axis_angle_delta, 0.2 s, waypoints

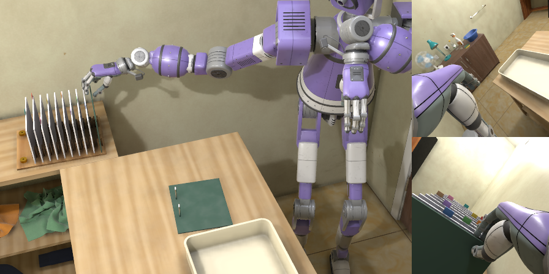R -19 -896 160, 17 -54 -82, 25 -78 57, 17, tips 15 31 124, 24 63 125, 7 63 125, -10 40 66. L 480 -66 426, 0 0 -100, -100 0 0, 96, tips 15 12 123, 21 -106 124, 4 -106 125, -13 -107 122. Base. Camera 1772 -333 1378, -78 -7 -62, -6 100 -4

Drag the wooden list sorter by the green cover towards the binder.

right position: 0.1 0.0 -0.9; gripper: 1.7; thumb: 0.0 0.0 0.0; index: 0.0 -0.1 0.0; middle: 0.0 0.0 0.0; ring: 0.0 0.0 0.0
left position: 0.0 0.0 0.0
base: 0.0 0.0 0.0
